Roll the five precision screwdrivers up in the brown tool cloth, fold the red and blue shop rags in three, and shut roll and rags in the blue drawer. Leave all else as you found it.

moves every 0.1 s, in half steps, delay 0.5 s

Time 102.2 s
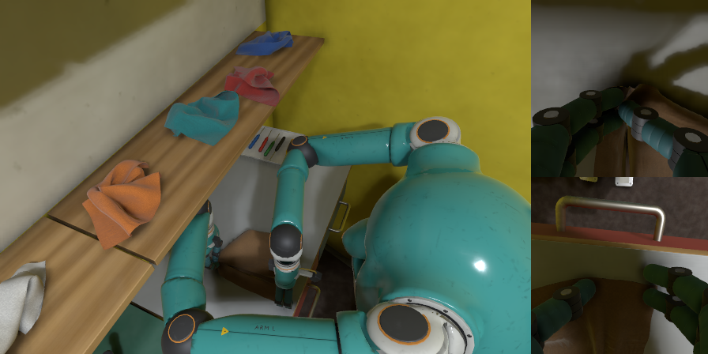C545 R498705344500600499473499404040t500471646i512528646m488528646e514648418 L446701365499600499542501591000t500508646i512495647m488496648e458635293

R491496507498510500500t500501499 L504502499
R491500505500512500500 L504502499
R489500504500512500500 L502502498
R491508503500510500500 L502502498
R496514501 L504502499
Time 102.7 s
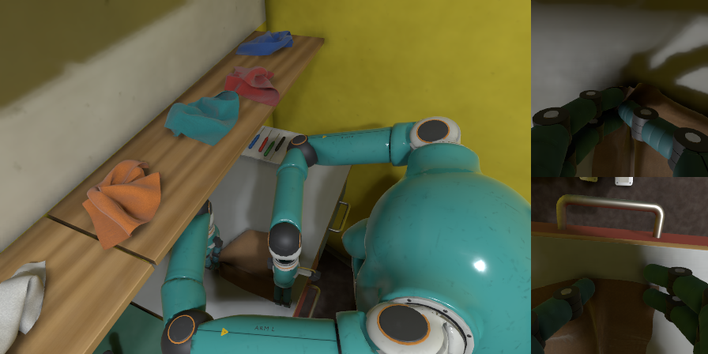C545 R497704345500600500471499404041t500470646i512528646m488528646e513648418 L446702365499600499542501591000t500508646i512495647m488496648e458635292

R498512500500502500500
hold
hold
L500500500498500500500
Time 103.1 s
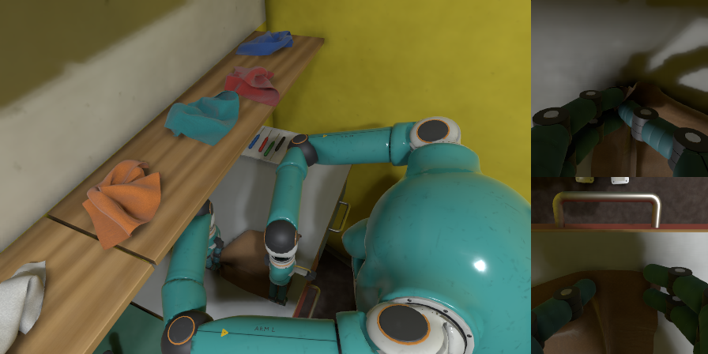C545 R495704346500600499463499407040t500471645i512528646m488528646e514648419 L447702365499600499541501591000t500508646i512495647m488496648e458636292

Rt500503500i500496500m500497500
Rt500504500m500496500 L500500500
Ri500496500
Rt500504500i500496500m500496500
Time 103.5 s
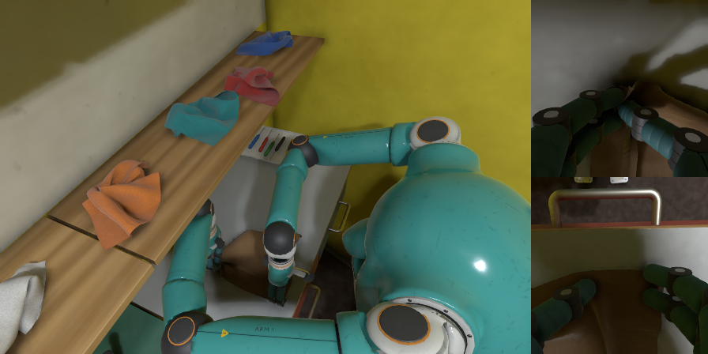C545 R494705346500600499461499408040t500471645i512528646m488528646e514648419 L447702365499600499541501591000t500508646i512495647m488496648e458636292

Rt500504500i500496500m500496500
Ri500496500
Rt500504500i500496500m500496500
Ri500496501m500496501
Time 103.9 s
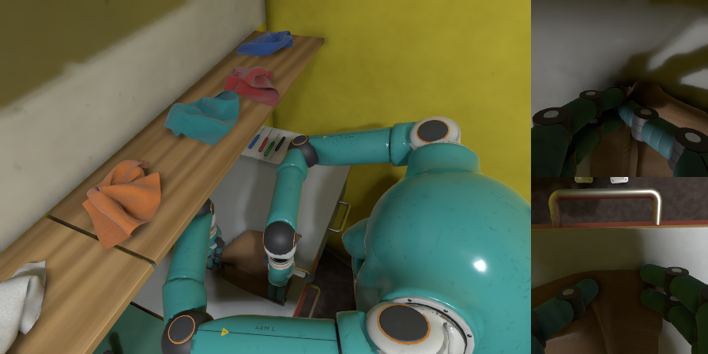C545 R494705346500600499461499408034t500473645i512525646m488525646e514648419 L447702365499600498541502591000t500508646i512495647m488496648e458636292

Rt500504501i500496501
Ri500495500m500496500
Rt500504501i500494500m500494500
Rt500505500i500494500
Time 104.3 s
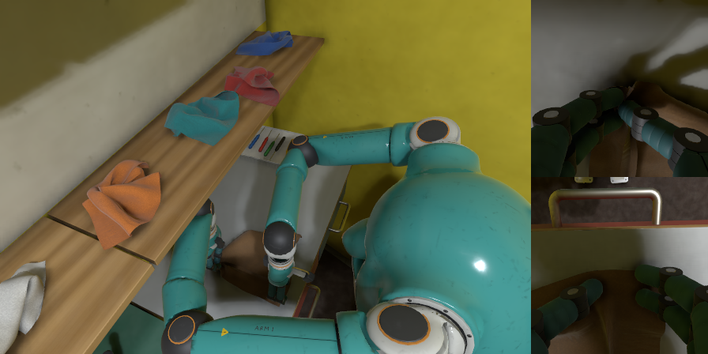C545 R494705346500600499461499408026t500477645i512520646m488521646e514649419 L447702365499600498541502591000t500508646i512495647m488496648e458636292

Rt500505500i500494500m500495500
Rt500505500i500494500m500494500
Rt500505500i500494500
Rt500505500i500494500m500494500
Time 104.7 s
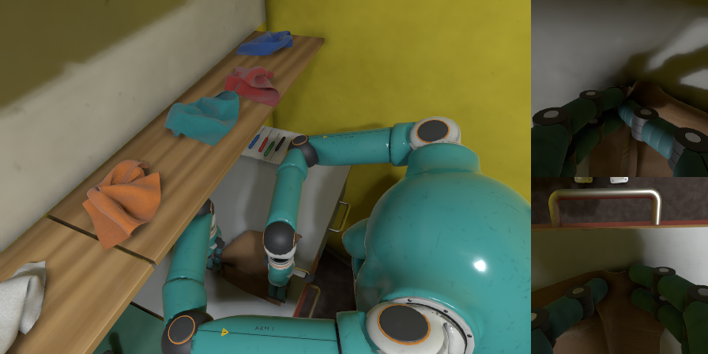C545 R494705346500600499461499408018t500481646i512516647m488517647e514648419 L447702364499600498541502591000t500508646i512495647m488496648e458636292

Rt500505500i500494500m500494500
Rt500505500i500494500m500494500
Rt500505500m500494500
Rt500502499i500497499m500498499
